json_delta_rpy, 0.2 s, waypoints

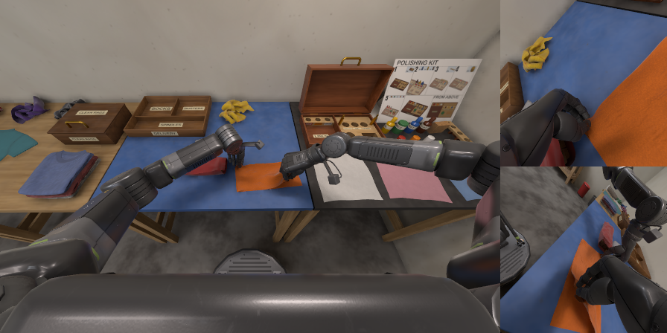R 413 -152 63, 12 0 -99, 1 100 0, 0, tips 16 41 125, 21 54 126, 2 49 126, -13 47 122, -28 49 109. L 501 46 20, -25 2 -97, -96 12 26, 0, tips 17 -43 122, 21 -57 124, 4 -51 126, -13 -50 121, -28 -52 109. Base. Head 0 54. Camera 67 -1 624, 58 0 -82, 0 -100 0

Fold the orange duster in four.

{"right": {"position": {"x": 15.0, "y": 5.0, "z": 10.0}, "rotation": {"roll": -0.3, "pitch": -0.8, "yaw": 2.8}, "grip": 0.01, "thumb": {"thumb_x": 2.1, "thumb_y": 22.9, "thumb_z": -9.6}, "index": {"index_x": -1.2, "index_y": -12.4, "index_z": -4.9}, "middle": {"middle_x": 2.0, "middle_y": -7.4, "middle_z": -3.8}, "ring": {"ring_x": 0.0, "ring_y": 0.2, "ring_z": 0.0}, "little": {"little_x": 0.5, "little_y": 0.4, "little_z": 0.5}}, "left": {"position": {"x": 0.5, "y": -0.1, "z": -0.2}, "rotation": {"roll": -0.1, "pitch": -0.5, "yaw": 0.0}, "thumb": {"thumb_x": 0.2, "thumb_y": -13.8, "thumb_z": -6.0}, "index": {"index_x": -0.7, "index_y": 5.8, "index_z": -2.1}, "middle": {"middle_x": 0.4, "middle_y": 5.7, "middle_z": -2.8}, "ring": {"ring_x": 0.0, "ring_y": -1.4, "ring_z": 0.1}, "little": {"little_x": 0.1, "little_y": 0.0, "little_z": 0.0}}, "head": {"pan": 0.2, "tilt": -0.5}}
